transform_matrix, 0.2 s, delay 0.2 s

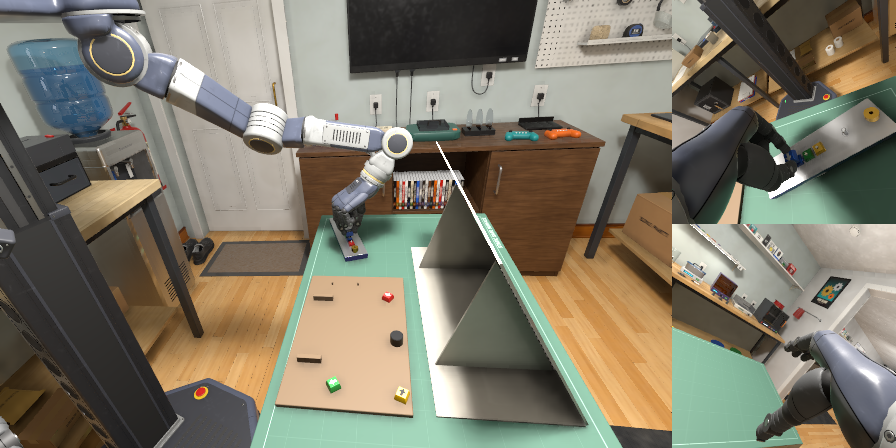R 485 -236 250, 64 -5 -77, 76 -5 64, 96, tips 15 -12 123, 21 106 124, 4 106 125, -13 107 122, -28 104 102. L 433 408 51, 0 0 -100, 79 61 0, 3, tips 15 -35 124, 15 -60 126, 7 -45 63, -10 -43 56, -22 -41 51. Base. Camera 734 -234 471, -40 77 -49, 90 43 -7
right matrix: 0.071 0.764 0.641 0.485 0.997 -0.055 -0.046 -0.236 0.000 0.643 -0.766 0.250; gripper: 0.096; thumb: 0.015 -0.012 0.123; index: 0.021 0.106 0.124; middle: 0.004 0.106 0.125; ring: -0.013 0.107 0.122; little: -0.028 0.104 0.102
left matrix: -0.608 0.794 -0.003 0.433 0.794 0.608 -0.002 0.408 0.000 -0.004 -1.000 0.051; gripper: 0.003; thumb: 0.015 -0.035 0.124; index: 0.015 -0.060 0.126; middle: 0.007 -0.045 0.063; ring: -0.010 -0.043 0.056; little: -0.022 -0.041 0.051
base: 0.000 0.000 0.000

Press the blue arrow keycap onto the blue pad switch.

right matrix: 0.071 0.764 0.641 0.485 0.997 -0.055 -0.045 -0.236 0.001 0.642 -0.766 0.250
left matrix: -0.628 0.778 -0.004 0.433 0.778 0.628 -0.003 0.407 0.001 -0.005 -1.000 0.043; gripper: 0.000; thumb: 0.017 -0.050 0.118; index: 0.018 -0.045 0.120; little: -0.021 -0.041 0.051
